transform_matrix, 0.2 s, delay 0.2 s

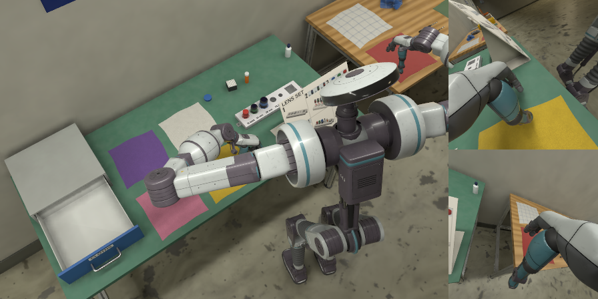R 518 -502 282, 0 0 -100, 99 -15 0, 119, tips 21 -14 152, 30 130 154, 6 130 155. L 353 264 36, -20 -5 -98, -23 97 0, 38, tips 21 -18 153, 22 -98 155, 9 -54 93. Base. Camera -620 606 1742, 52 -11 -85, -28 -96 -5
right matrix: 0.146 0.989 -0.003 0.518 0.989 -0.146 -0.002 -0.502 -0.003 -0.003 -1.000 0.282; gripper: 0.119; thumb: 0.021 -0.014 0.152; index: 0.030 0.130 0.154; middle: 0.006 0.130 0.155
left matrix: -0.952 -0.229 -0.202 0.353 -0.223 0.973 -0.051 0.264 0.209 -0.004 -0.978 0.036; gripper: 0.038; thumb: 0.021 -0.018 0.153; index: 0.022 -0.098 0.155; middle: 0.009 -0.054 0.093
base: 0.000 0.000 0.000

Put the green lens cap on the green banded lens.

left matrix: -0.952 -0.229 -0.202 0.356 -0.224 0.973 -0.051 0.265 0.208 -0.003 -0.978 0.036; index: 0.021 -0.098 0.155; middle: 0.009 -0.054 0.092
